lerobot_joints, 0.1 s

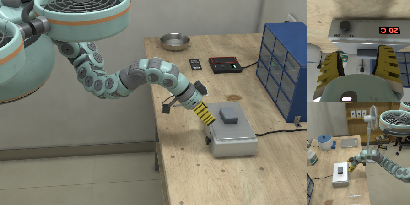R joints 60 14 25 22 54 -29 -21, 399 -498 1015, 39 -54 -75, 66 73 -18, 67. Torso joints 642. Camera -455 -985 1723, 64 53 -56, 64 -77 0
{"j1.pos": 59.6, "j2.pos": 13.6, "j3.pos": 25.4, "j4.pos": 22.1, "j5.pos": 54.4, "j6.pos": -29.5, "j7.pos": -21.0, "grip.pos": 77, "t1.pos": 642.1}

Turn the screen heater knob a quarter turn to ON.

{"j1.pos": 61.7, "j2.pos": 9.6, "j3.pos": 30.0, "j4.pos": 24.7, "j5.pos": 55.9, "j6.pos": -27.2, "j7.pos": -17.1, "grip.pos": 40, "t1.pos": 642.0}
